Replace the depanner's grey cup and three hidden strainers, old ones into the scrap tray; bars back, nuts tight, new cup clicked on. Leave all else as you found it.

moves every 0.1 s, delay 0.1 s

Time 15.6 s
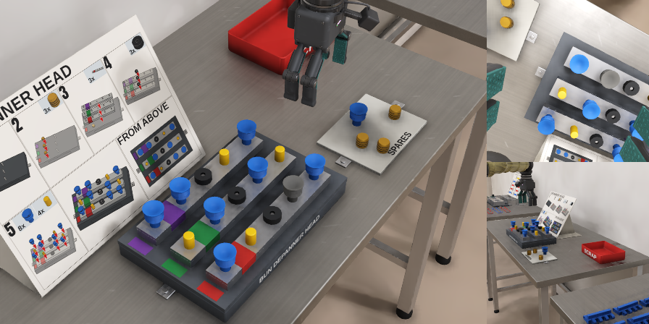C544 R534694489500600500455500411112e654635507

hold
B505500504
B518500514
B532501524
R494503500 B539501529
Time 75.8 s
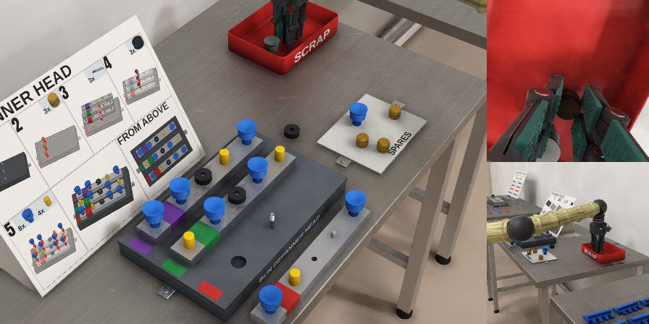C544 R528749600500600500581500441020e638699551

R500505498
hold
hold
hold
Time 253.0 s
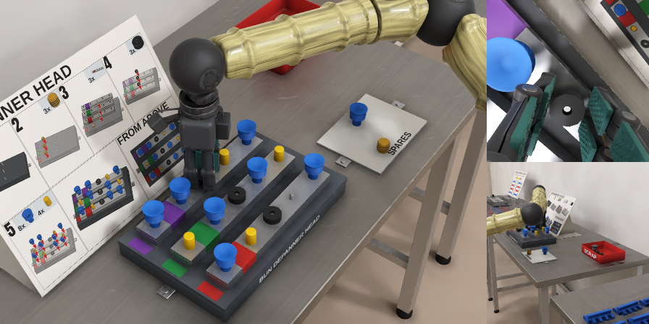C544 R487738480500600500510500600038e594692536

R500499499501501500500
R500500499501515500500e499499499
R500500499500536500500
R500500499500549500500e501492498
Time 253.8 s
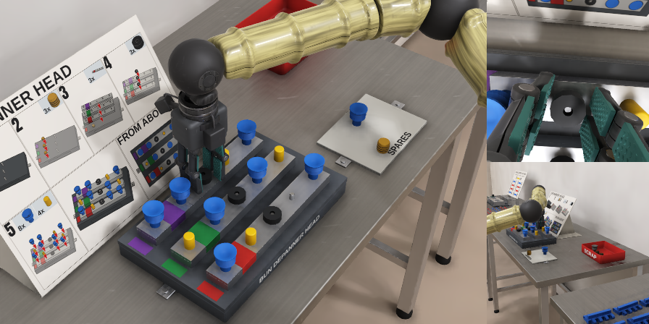C544 R487739480500600500590500543038e594687535

R500499499500552501500
R500499499500551500500e502491498
R500499499500551500500
R499500499501552500500e501491497
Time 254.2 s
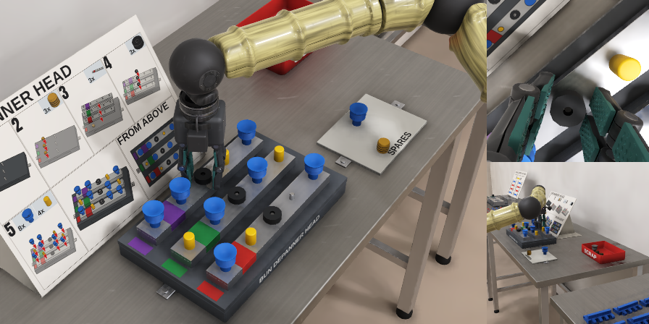C544 R487739480500600500594500467038e595683534

R500499499501552500500
R500499500500552500500e502490497
R500499500500551500500
R500500500500551500500e502490496
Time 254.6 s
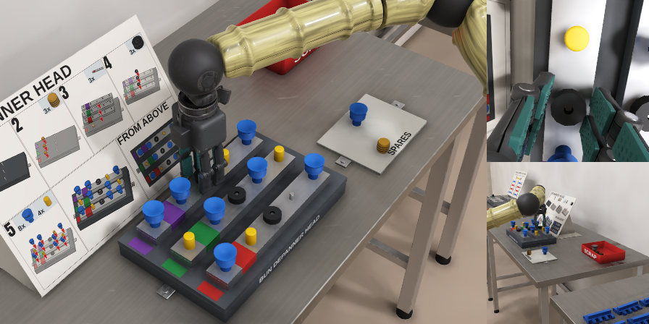C544 R487738480500600500544500410038e596678532

R500499499500552500500
R501500499500552500500e502489496
R500499499500551501500
R500500500500551500500e502488495
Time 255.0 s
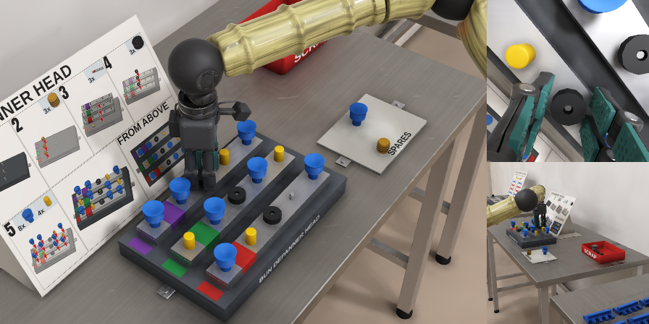C544 R487738479500600500478500403038e597673530

R500499500500552500500
R500499499500553500500e502486493
R500499499501554500500e501487493
R500500499500554500500
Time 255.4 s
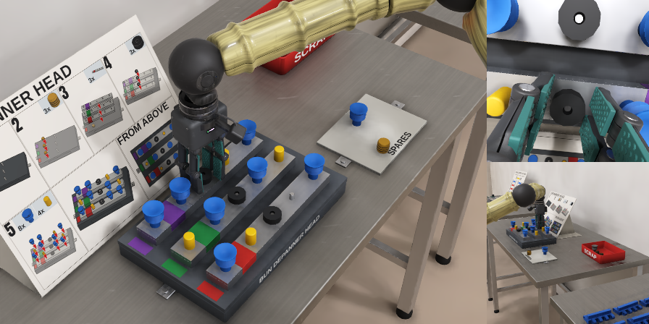C544 R487738479500600500415500447038e597667527

R500500499500554500500e502483491
R500499500500554500500
R500499500500553500500e502483490
R500499499500540500500
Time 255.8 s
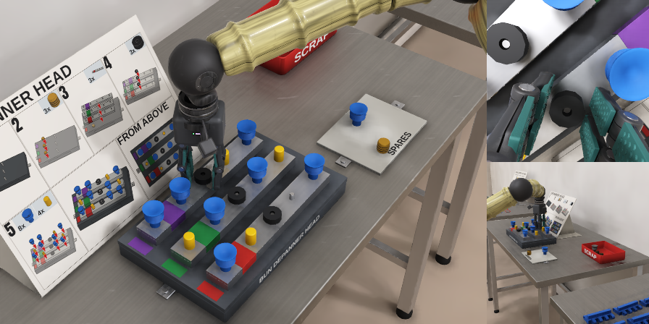C544 R487739480500600500406500534038e598659523

R500499499500519500479
hold
hold
hold
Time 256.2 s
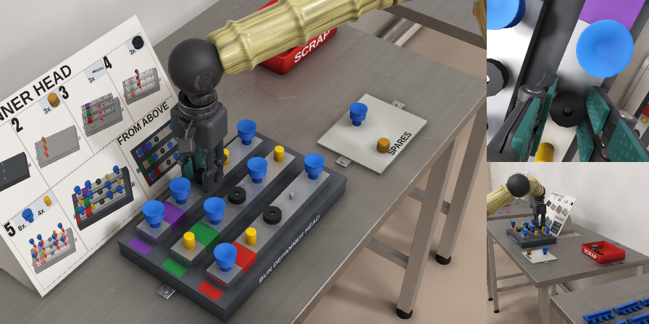C544 R487738479500600500413501550029e598658521

hold
R500500500501485501500e500507505
R500500500501463501500
R500500500500450500500e499517511
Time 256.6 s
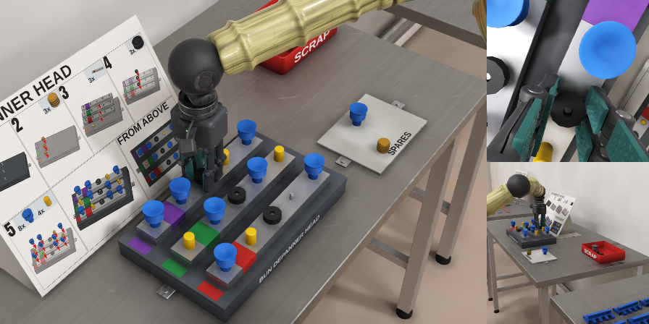C544 R487738479500600500403500526028e598660523

R499500500500446500500
R499500500500446500500e499518510
R499500500500446500500
R499500501499445500500e498518509
